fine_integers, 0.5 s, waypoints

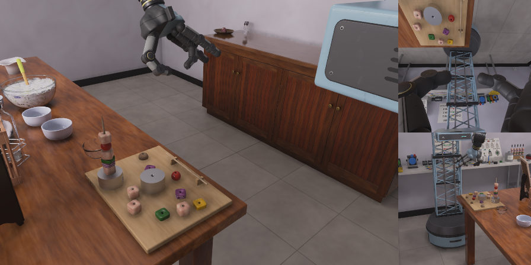R 683 72 343, -50 -10 -86, 8 -99 8, 46, tips 0 -36 158, 30 125 157, 0 34 160, -30 125 157. Camera 0 510 594, 70 -53 -48, -59 -81 2
68349,7173,34268,29444,811,-7887,4603,0,-3577,15759,3034,12478,15683,0,3355,15971,-3034,12477,15683

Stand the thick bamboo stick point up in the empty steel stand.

68395,7183,21620,29453,838,-7881,4655,0,-3596,15756,3034,12429,15640,0,3418,15987,-3034,12431,15639
